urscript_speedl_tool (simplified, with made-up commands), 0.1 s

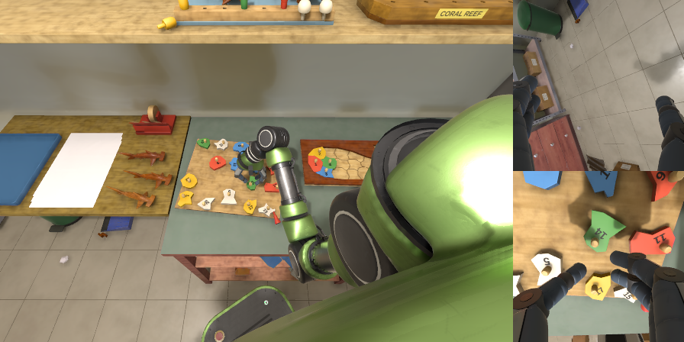R -19 733 455, 1 100 0, 100 -1 5, 26, tips 0 -22 146, 12 21 147, -12 21 147. L -529 817 -216, -43 80 43, 68 60 -42, 126, tips 0 75 145, 12 -74 147, -12 -74 147. Base. Head -32 56. Camera 819, 0 83 56, 100 0 0

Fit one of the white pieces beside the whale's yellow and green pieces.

right: speedl(in_tool([-0.042, -0.191, 0.057, 0.00, 0.00, -0.34]), a=5)
right: rq_move(202)
right: set_thumb([0.000, 0.000, 0.000])
right: set_index([0.000, 0.000, 0.000])
right: set_middle([0.000, 0.000, 0.000])
left: speedl(in_tool([0.000, 0.000, 0.000, 0.00, 0.00, 0.00]), a=5)
left: rq_move(0)
left: set_thumb([0.000, 0.000, 0.000])
left: set_index([0.000, 0.000, 0.000])
left: set_middle([0.000, 0.000, 0.000])
set_base([0.000, 0.000, 0.00])
set_head([0.00, 0.00])
